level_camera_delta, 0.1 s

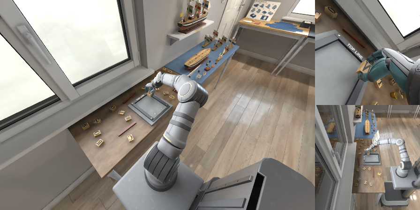R -58 624 645, -1 100 0, -74 0 67, 34, tips 13 16 105, 18 62 105, 4 62 105. Base. Head -48 50. Camera 699, 0 76 65, 100 0 0

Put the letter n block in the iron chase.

R502527498499501500485t501510498i500495499m500496499 B500500500 E500500
